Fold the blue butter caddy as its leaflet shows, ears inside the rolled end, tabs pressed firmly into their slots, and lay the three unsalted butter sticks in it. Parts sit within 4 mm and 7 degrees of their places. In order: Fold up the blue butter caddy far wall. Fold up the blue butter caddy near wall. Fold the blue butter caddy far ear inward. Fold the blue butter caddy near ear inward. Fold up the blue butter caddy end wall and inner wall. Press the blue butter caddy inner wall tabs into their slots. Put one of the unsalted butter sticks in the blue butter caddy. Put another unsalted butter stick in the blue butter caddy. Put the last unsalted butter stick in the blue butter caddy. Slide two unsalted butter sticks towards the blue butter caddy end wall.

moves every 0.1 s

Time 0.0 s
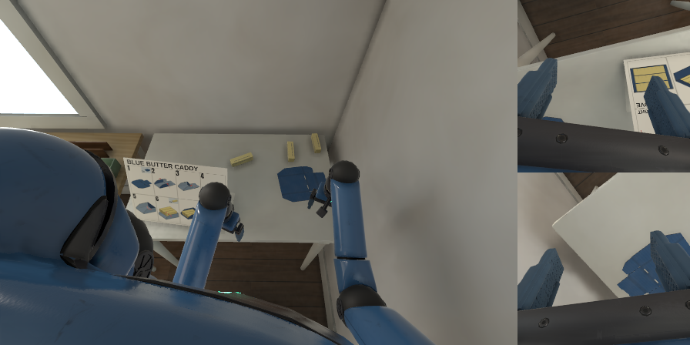C555 R559687341500600500409500543094e556643263 L474683322500600500409500542094e452650249

hold
B502499503
B506498510
B511496519
B516495529
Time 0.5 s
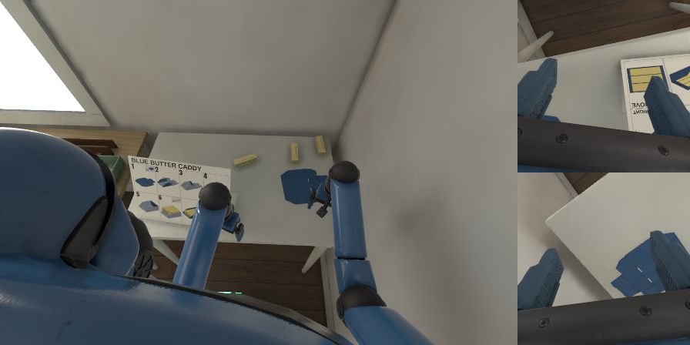C555 R559686342500600500409500542094e557643263 L474683322500600501409500542094e452650250

R501501502 B522493538
B527492545
B530490552
B533490558
B536489562
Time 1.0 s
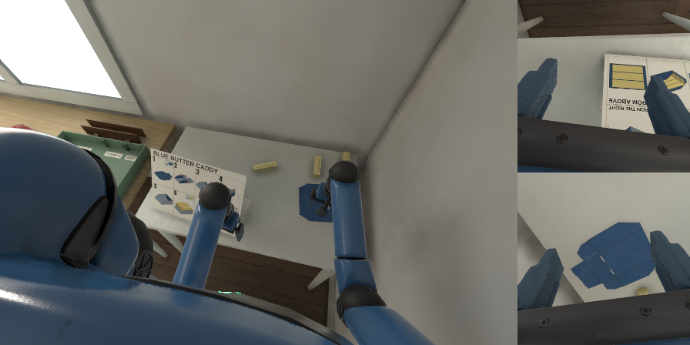C555 R559686342500600500409500542094e556643260 L474683322500600500409500542094e450650249

B538489565
B538489566
B538489565
B537489563
B535490560
